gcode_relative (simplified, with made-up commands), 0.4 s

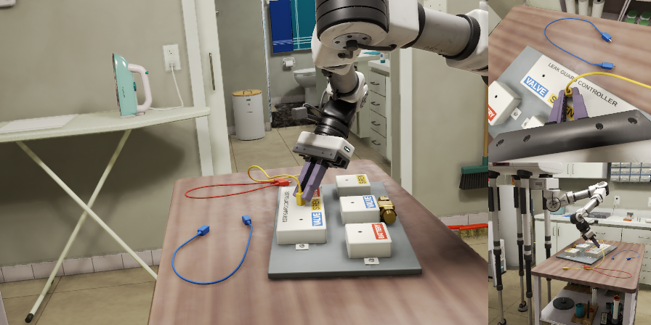R 604 -105 68, 52 36 -77, 57 -82 0, 12. Base. Camera 762 862 420, -5 -96 -27, -99 8 -9

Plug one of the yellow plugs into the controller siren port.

G91 G1 X0.3 Y-0.8 Z0.1 A0.2 B-0.1 C0.4 S33.4
